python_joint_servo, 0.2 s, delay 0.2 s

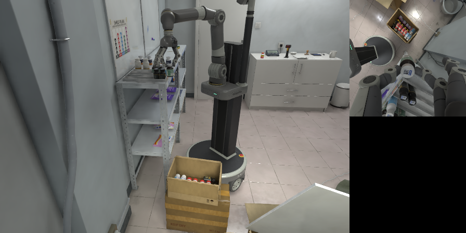R joints -8 1 -13 93 -25 100 -25, 514 -11 1250, 6 10 -99, 98 -20 4, 30, tips 0 -28 176, 30 95 176, 0 25 178, -30 95 176. Torso joints 738. Base. Camera 1325 1140 1577, -53 -72 -46, -80 60 -3
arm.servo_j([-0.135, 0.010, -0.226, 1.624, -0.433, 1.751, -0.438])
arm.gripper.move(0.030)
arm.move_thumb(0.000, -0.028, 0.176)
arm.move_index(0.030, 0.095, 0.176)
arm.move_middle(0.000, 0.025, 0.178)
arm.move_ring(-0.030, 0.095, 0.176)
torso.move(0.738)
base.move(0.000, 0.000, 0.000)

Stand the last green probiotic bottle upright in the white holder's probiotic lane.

arm.servo_j([-0.037, 0.028, -0.318, 1.501, -0.492, 1.923, -0.115])
arm.gripper.move(0.015)
arm.move_thumb(0.000, -0.021, 0.174)
arm.move_index(0.030, 0.096, 0.176)
arm.move_middle(0.000, 0.014, 0.174)
arm.move_ring(-0.030, 0.096, 0.176)
